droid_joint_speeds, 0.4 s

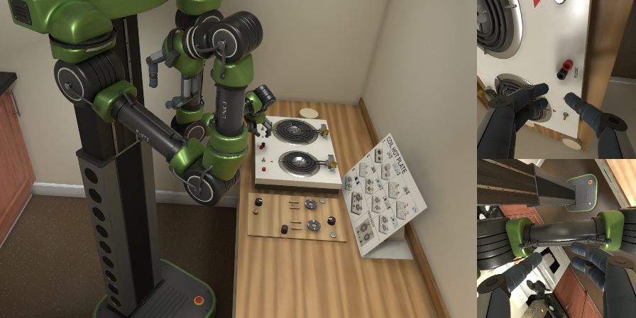R joints -1 61 118 -1 112 1, 303 -215 1597, -47 -1 -88, 88 0 -47, 40, tips 0 -29 145, 12 28 146, -12 28 146. L joints 68 -12 113 -27 -102 -45, 173 570 996, 19 42 -89, -89 -31 -33, 22, tips 0 20 146, 12 -19 147, -12 -19 147. Torso joints 825. Base. Camera 830 -824 2049, -38 69 -62, 85 52 6

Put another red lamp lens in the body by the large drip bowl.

[0.00, 0.00, 0.00, 0.00, 0.00, 0.00, 0.68, 0.000, 0.000, 0.000, 0.000, 0.000, 0.000, 0.000, 0.000, 0.000, -0.18, 0.23, -0.25, -0.37, 0.00, -1.46, 0.82, 0.000, 0.000, 0.000, 0.000, 0.000, 0.000, 0.000, 0.000, 0.000, 0.000, 0.000, 0.000, 0.000]
